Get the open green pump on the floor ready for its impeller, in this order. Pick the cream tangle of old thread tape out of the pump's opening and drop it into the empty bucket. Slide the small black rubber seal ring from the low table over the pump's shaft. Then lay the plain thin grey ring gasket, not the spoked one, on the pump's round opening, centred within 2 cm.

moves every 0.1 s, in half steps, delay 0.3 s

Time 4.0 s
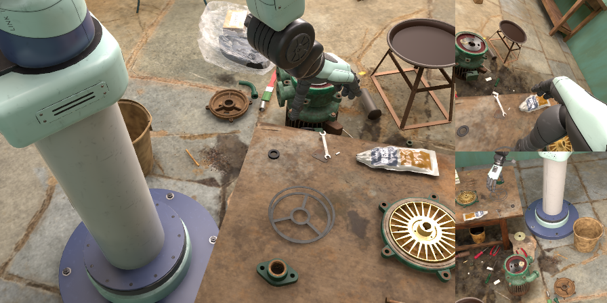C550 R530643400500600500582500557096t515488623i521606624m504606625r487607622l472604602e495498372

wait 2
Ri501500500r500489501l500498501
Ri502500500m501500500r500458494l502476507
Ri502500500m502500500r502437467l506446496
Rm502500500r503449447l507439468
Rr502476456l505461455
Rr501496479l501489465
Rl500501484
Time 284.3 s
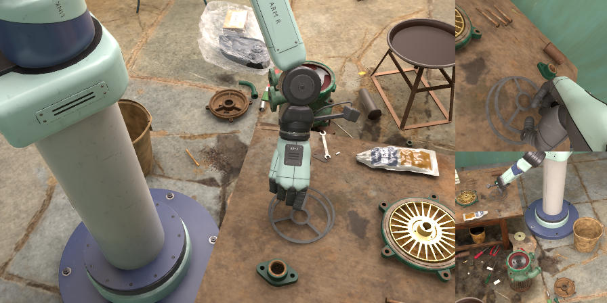C550 R520688374500600500480500402006t517531606i518562608m506543574r490540566l479539560e490563456

R497522475
R500524486500506500500
R500524493
R501522497
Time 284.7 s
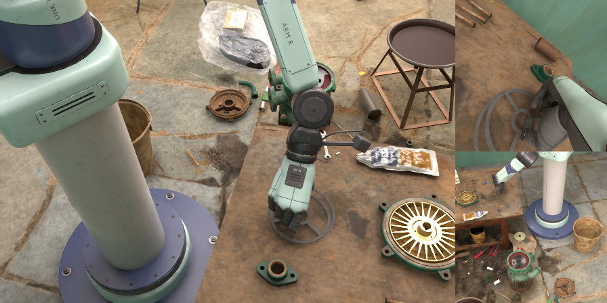C550 R519691364500600500463500407006t517531606i518562608m506543574r490540566l479539560e497567447

hold
hold
hold
R497502495
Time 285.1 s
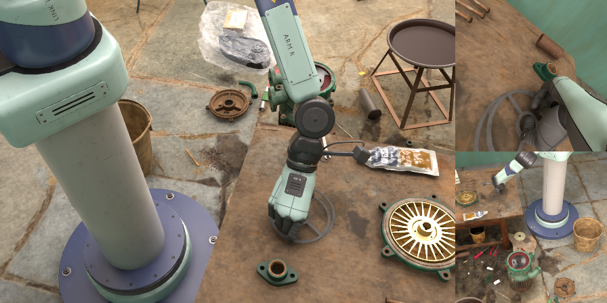C550 R519695363500600500462500408006t517531606i518562608m506543574r490540566l479539560e497571445

R494500487
R491500480
R491500477i500501500
R490500475
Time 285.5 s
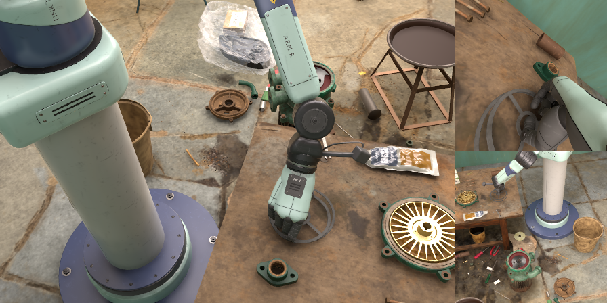C550 R519695362500600500462500408006t517531606i518562608m506543574r490540566l479539560e497571444

R490500475
R490500478
R491500480
hold
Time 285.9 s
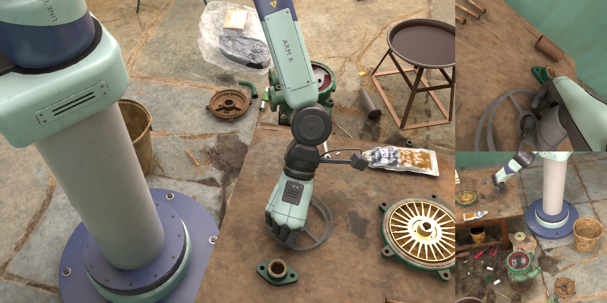C550 R517695358500600500462500408007t517531606i518563608m506543574r490540566l479539560e499571442

R497500492
hold
hold
hold
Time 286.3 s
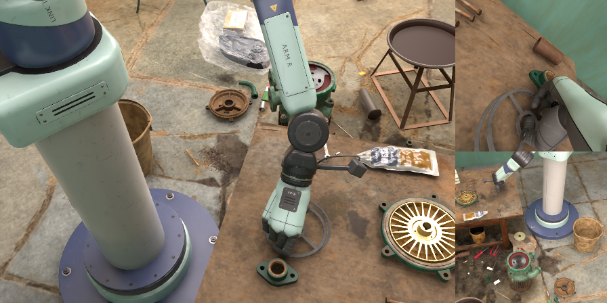C550 R516695355500600500462500408007t517531606i518563608m506543574r490540566l479539560e500571440

R501490502
R503480505t500505500i500495500
R510474522
R518478544
R529488570t500502500i500498500
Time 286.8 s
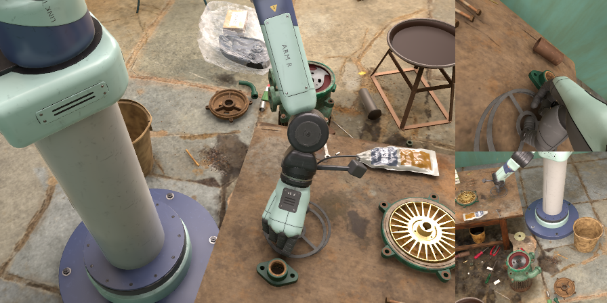C550 R516695355500600500462500408007t517531606i518563608m506543574r490540566l479539560e500571440

R536496584
R534504581t501500498i501496498l500500499
R527508564t501507495i502489495m500500497r500500498l500500497
R517514542t500501499i500498499m499500500r499500500l500500499
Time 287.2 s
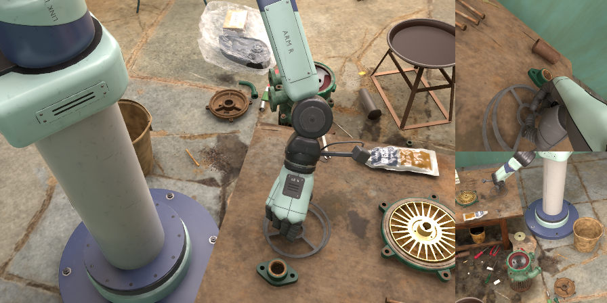C550 R518691361500600500462500408000t517536606i518558608m506543574r490540566l479539560e498568445

R510520522t500505498i500496498m500500498r500500498l500500498
R504522509t499497503i499506503m500500502r500500501l500500501
R501522502
R501514502i499504502
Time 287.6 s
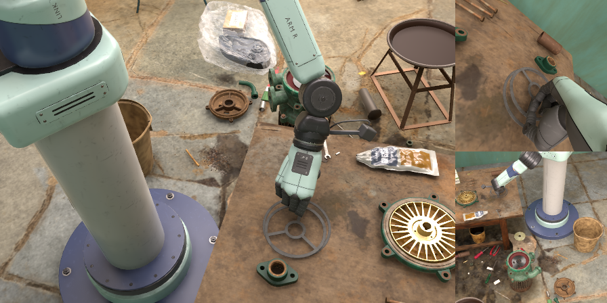C550 R524692374500600500462500408000t518539604i519552605m506543572r490540565l479539558e493569451

Rr500500501
Ri499503502
Rt500499501i499503503
hold
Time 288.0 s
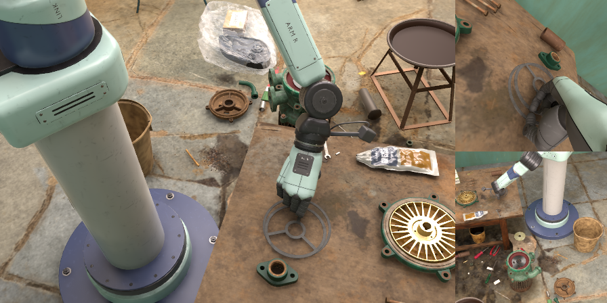C550 R524695375500600500462500408000t517537606i519555606m506543574r490540566l478539559e493572451

Rt500495501i498508503
R501506504t500494501i498509503
R503506508t500491501i498512503
R502506510t500492502i498512504
R502506510t501491502i498514503
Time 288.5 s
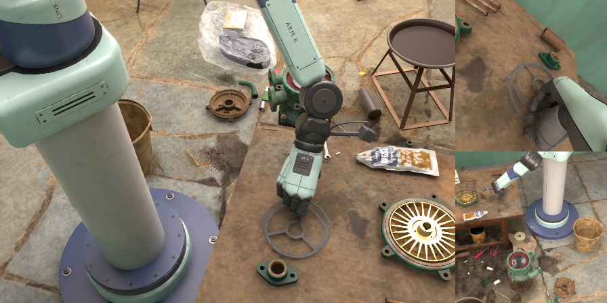C550 R524695375500600500462500408000t517537606i519556606m506543574r490540566l478539559e493572451

R502506510t500497500i498512503
R502506510t500497499i498513502
R501506509t499499499i498511503
R501506509t499497499i498512502
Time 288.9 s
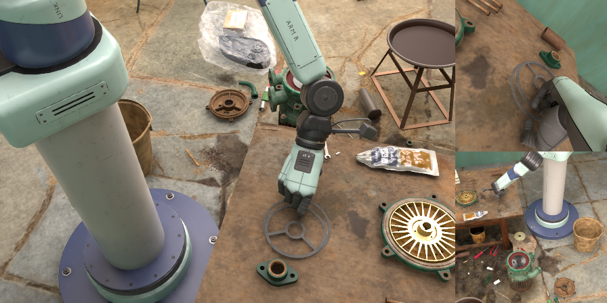C550 R525695377500600499462499407011t517528607i518564607m506543574r490540566l478539559e492572452

R500506510
R501506512t500496500i498510502
R501506512
R501506512t499496500i498508502
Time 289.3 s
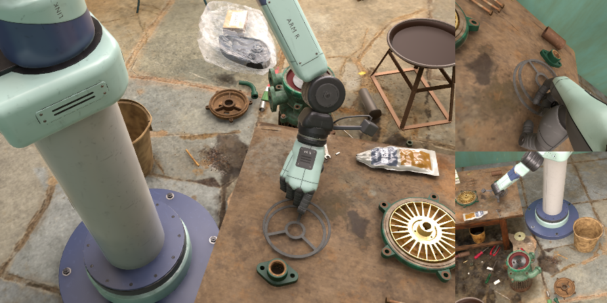C550 R526695379500600499462499407018t517525606i517573607m506543574r490540566l478539559e491572453

R504506512t499497500
R504508512t500496500
R502508513t500498500i499502502
R502508513i500499502
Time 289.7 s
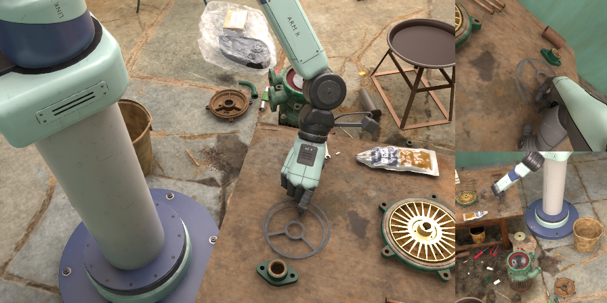C550 R527695381500600499462499407026t517521606i516580607m506543574r490540566l478539559e491572453

Ri500496502
Ri500495502
Ri500493501
Ri501492501
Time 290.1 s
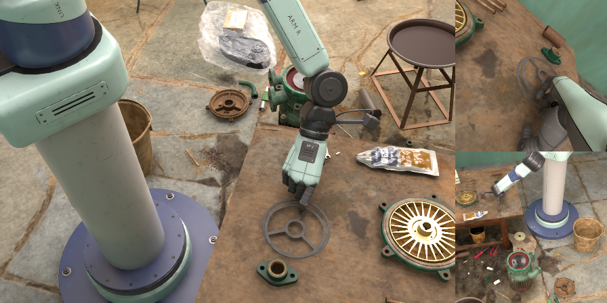C550 R528695383500600499462499408031t516518606i515585608m506543574r490540566l478539559e490572454

Ri501492501
R501504504i501493501
R499496503i501494501
R497484499t501504500i501494500
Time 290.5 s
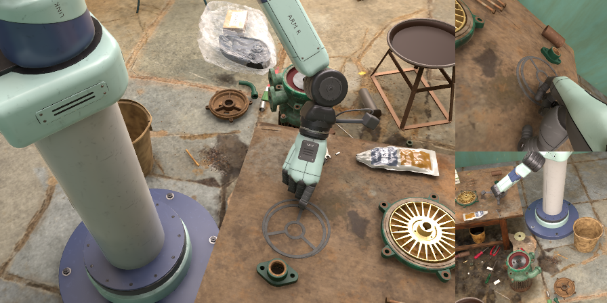C550 R528695383500600499462499408029t516518606i515581608m506543574r490540566l478539559e490572454

R490474482t501511500i501487499
R486468466t501511500i501494499
R479478449t501508500i501494499
R473490441t500504500i500497500
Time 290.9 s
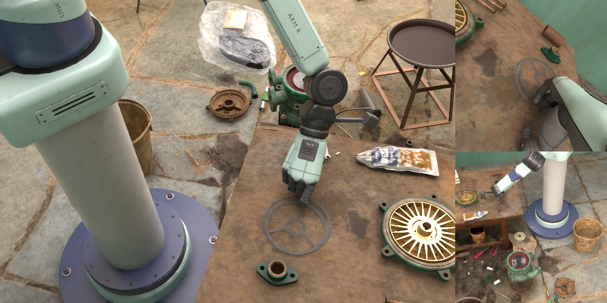C550 R527694383500600499462499408024t516518606i517573609m506543574r490540566l478539559e490571454

R470498436t500498500i500498499
R472500434t500502498i502491497m500500498r500500498l501500499
R472500434t500502500i500499500m500501500r500501500l501500501
R472502434t501505498i501494498m500500499r500500499l500500499
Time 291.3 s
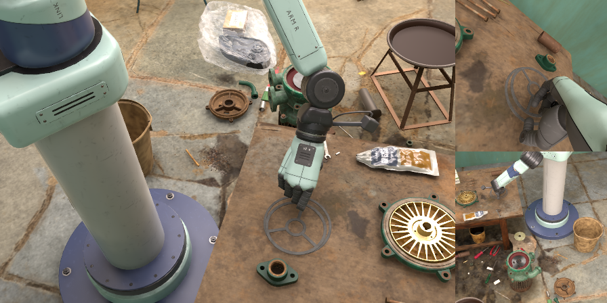C550 R524690375500600500462500408009t518530606i518564608m506543574r490540566l478539559e493567452

R472504439t500501501i499503502m500500501r500500501l500500501
R475508447
R482516464
R490520478
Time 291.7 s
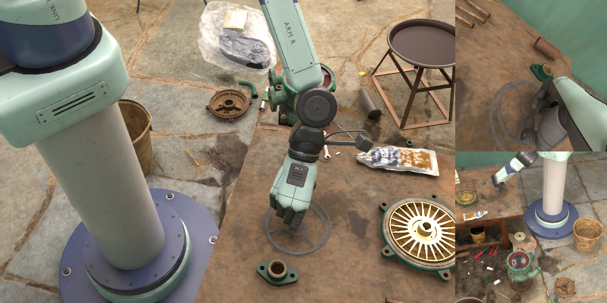C550 R519690364500600500462500407005t517532606i518560607m506544573r490540565l479539559e497567446

R496522491t500499500i500501500
R499522496
hold
hold
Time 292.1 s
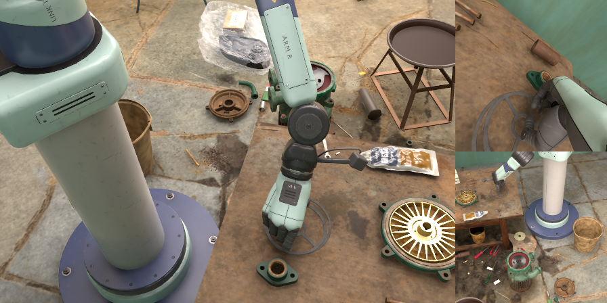C550 R516693356500600500462500408006t517532606i518562608m506543574r490540566l479539560e500569441

hold
R502502503i500499500
R503502508t500503500i500497499m500500499r500500499l500500499
R504502509t501505499i501495498m500500497r500500497l500500497
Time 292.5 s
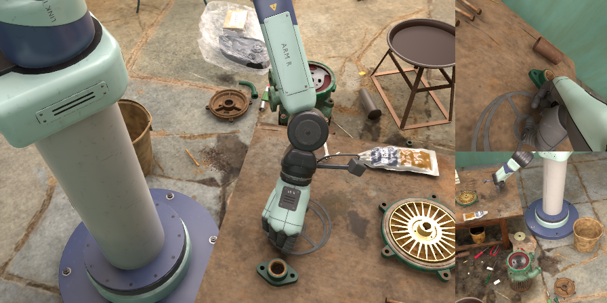C550 R516695356500600500462500408006t517531606i518563608m506543574r490540566l479539560e500571440

R505502511l501500497
Ri500497499m500500497r500500497
Rt500502499m500500497r500500497l501501498
Ri500498500m500500497r500500497l500500498
Rt500502500i500498500m500500497r500500497l500500498
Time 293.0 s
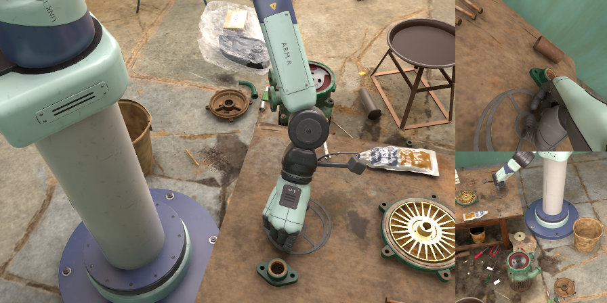C550 R516695357500600500462500407000t518536605i519559606m506543571r490540564l479539557e499571441

Rt500497502i500502502m500500506r500500505l500499504
Rt500500501i500500501m500500506r500500505
Ri500499500m500500502r500501502l500500502
Rt499500501i499500501m500500502r500500502l500500502
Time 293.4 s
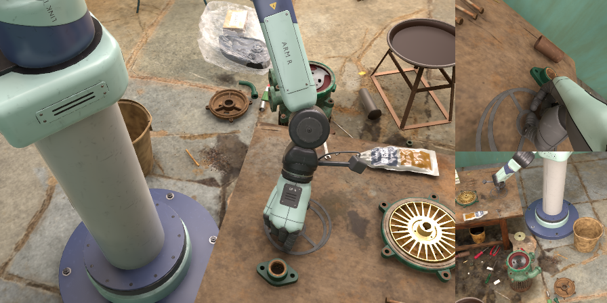C550 R517695357500600500462500408000t518538604i519557606m507543568r490540560l479540555e499571441

R500504500t499499501l500500501
Rt499503501i500496501
R500506500i500501501
hold
Rt500500499i500498499m500501500r500500499
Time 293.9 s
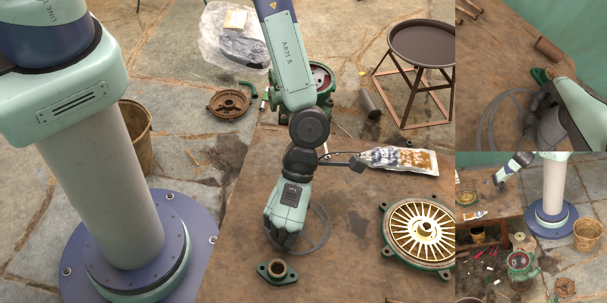C550 R517695357500600500462500408000t518537606i519556608m507543574r491540566l479539559e499571441

Rt501502499i501495498m500500497r500500498l500500498
Ri501494498r500500497l501500497
Rt501503499i501495498m500500497r500500497
Rm500500497r500500497l501501497
Rm500500497r500500497
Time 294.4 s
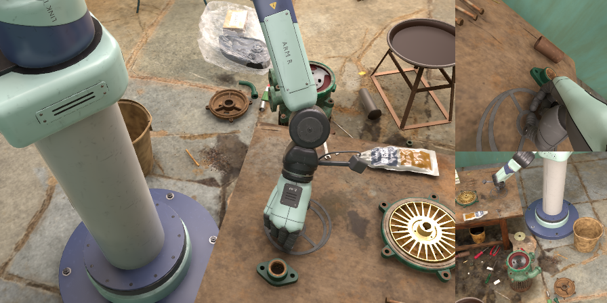C550 R517695357500600500462500408000t517538606i519556607m507543574r491540565l479539559e499571441

R505506507
R512506511m500500497r500500497l500500498
R521504517
R526504521m500500497r499500497l500500498
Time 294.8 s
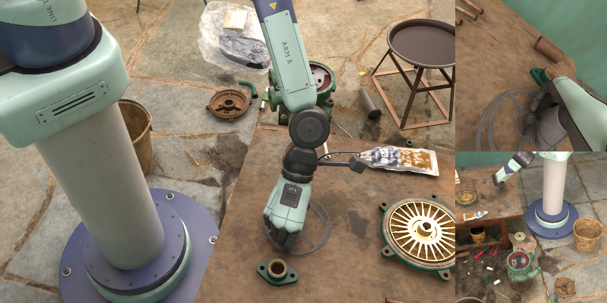C550 R517695357500600500462500408000t518537606i519556608m507543570r491540562l479540555e499571441

R529504524
R529504524m500500497r500501498l500501498
R526504521
R521504517
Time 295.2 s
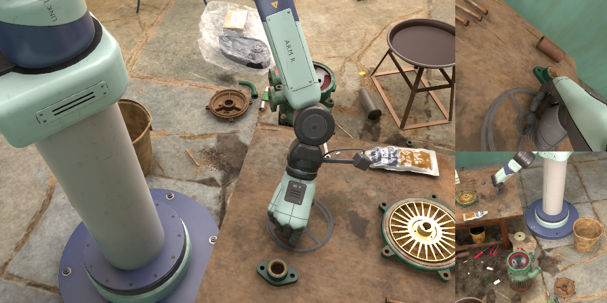C550 R519695359500600500462500408000t518538606i519556608m507543566r491540559l479540553e499572442

Rm500501499r499502499l500501499
hold
hold
R510504508
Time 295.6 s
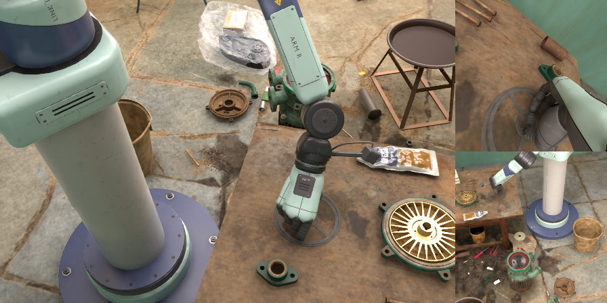C550 R524695363500600500462500408000t518538606i519556608m507543564r491540557l479541551e498572443

R520504515
R534504525
R544504533
R552502537
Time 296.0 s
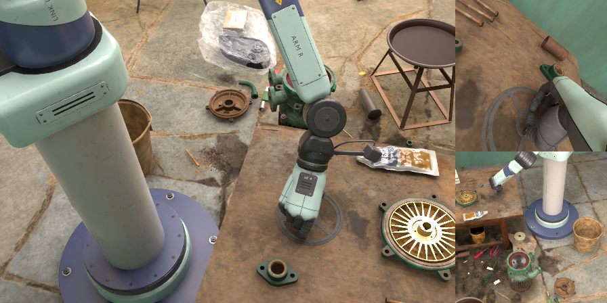C550 R525695363500600500462500408000t518538606i519556608m507544563r490542556l478542551e497572444

R555502537
R555502537
R553502538
R552502537
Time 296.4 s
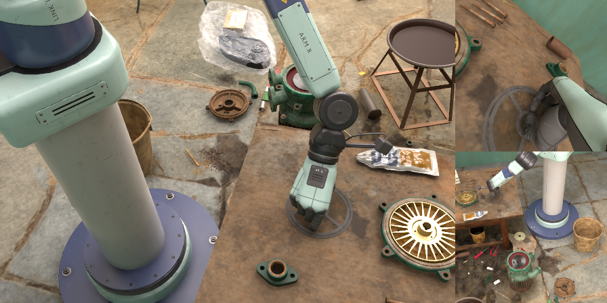C550 R531695368500600500462500408000t518538606i519556608m507544563r490542556l478542551e497574444

R548502535
R534502525
R520498515
R509492506
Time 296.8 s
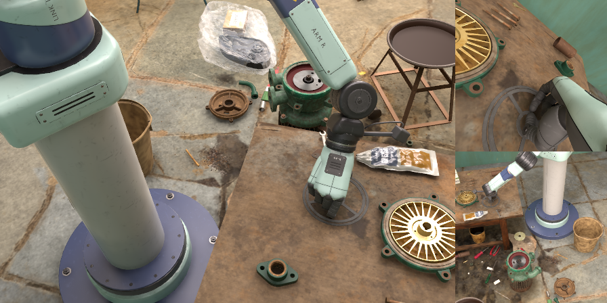C550 R541695375500600500462500408000t518538606i519555608m507544563r490542556l478542551e496575444

R504486502
R502482499i500497499r500501500l500500501
R500482500t500502499i500498499m500500502r500500502l501499502
R500488500m500500503r500500503l501499503
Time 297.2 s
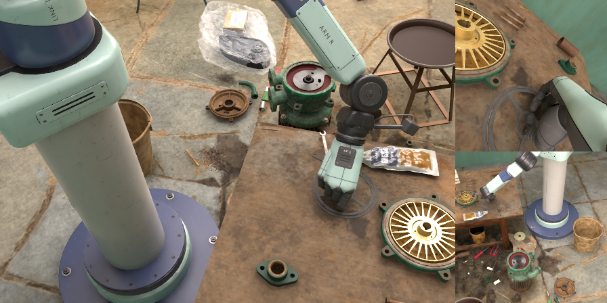C550 R545695378500600500462500408000t518537606i519555608m507544563r490542556l478542551e497576443

Rm500500504r500499503
hold
hold
R501492502
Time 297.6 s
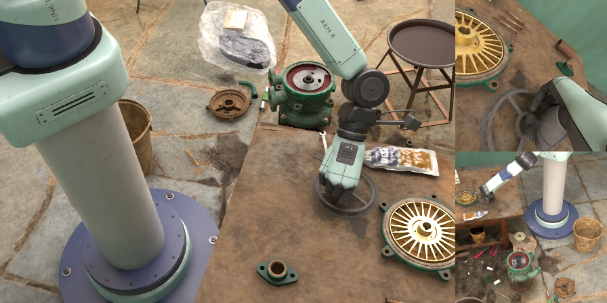C550 R545692378500600500462500408000t518537606i519555608m507544565r490542558l479541553e497574444

R502482503
R503472508
R504468509
R504466509
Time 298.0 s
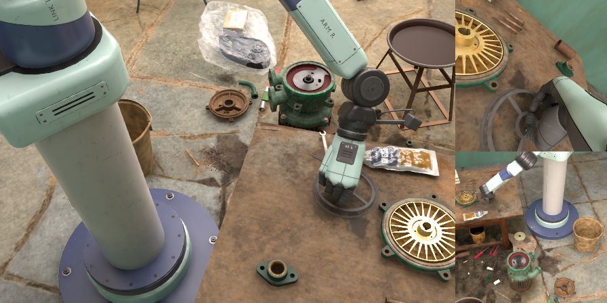C550 R545691378500600500462500408000t518537606i519555608m507544567r490541560l479541554e497573444

R503464508
R502462506
R501460504
R502464503
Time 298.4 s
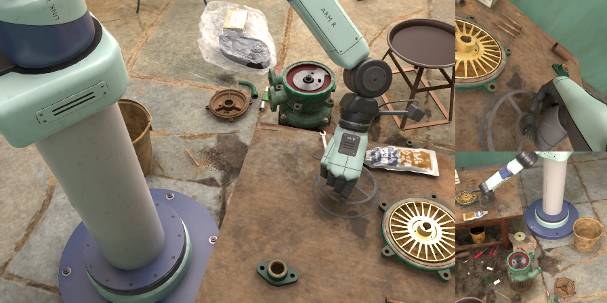C550 R546686380500600500462500407000t518537606i519555608m507544567r490541560l479541554e497569446

R502472503
R502482503
hold
hold
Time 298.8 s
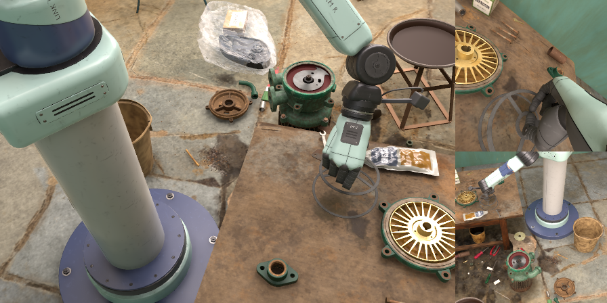C550 R546679381500600500462500407000t518537606i519555608m507544567r490541560l479541554e496563448

hold
R491504494
R478508486
R457514474e495504506
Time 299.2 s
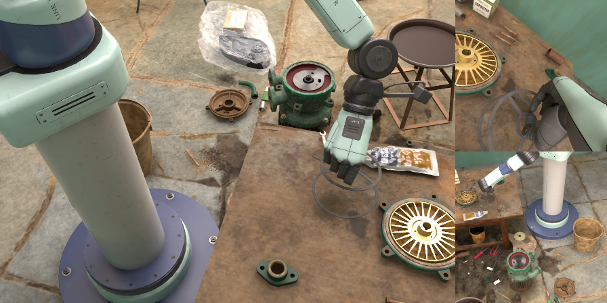C550 R547677381500600500462500407000t518537606i519555608m507544567r490541560l479541554e496562449

R442518462
R428522452
R423522449
R419524449
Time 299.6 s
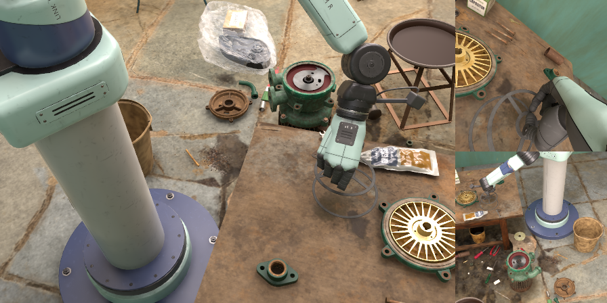C550 R542679378500600500462500408000t518537606i519555608m507544567r490541560l479541554e496562449

R420524448
R423526451
R430528456
R446534467
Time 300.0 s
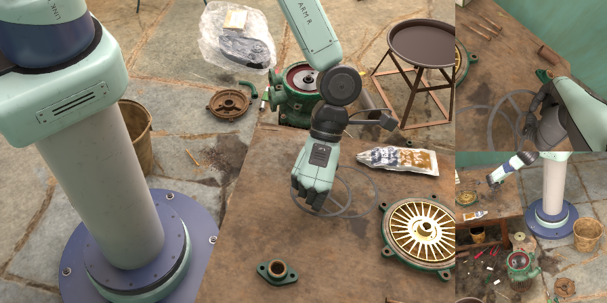C550 R528683369500600500462500408000t518537606i519555608m507544567r490541560l479541554e496562449

R463538475
R481538486
R491534494
R497528499
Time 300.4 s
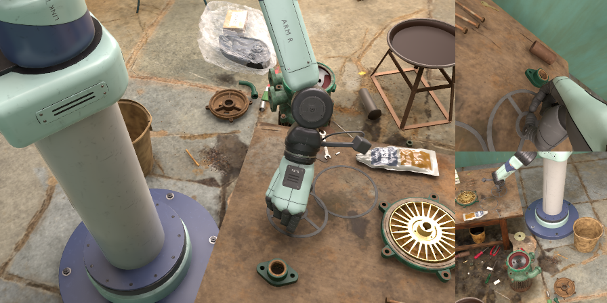C550 R517688361500600500462500407000t518537606i519555608m507544567r490541560l479541554e498564446

R500522500
R500514500
hold
hold
